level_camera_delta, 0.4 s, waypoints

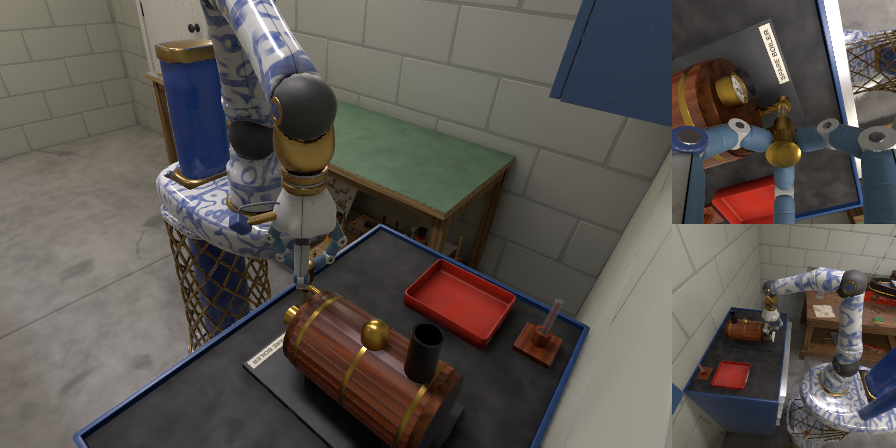R -28 402 454, 0 100 1, 2 -1 100, 22, tips 0 -19 131, 16 9 132, -16 9 132. Base. Camera 540, 3 57 82, 100 -5 0

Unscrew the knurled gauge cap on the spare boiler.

R499499500500509500502t500499500i502501500m499501500 B500500500
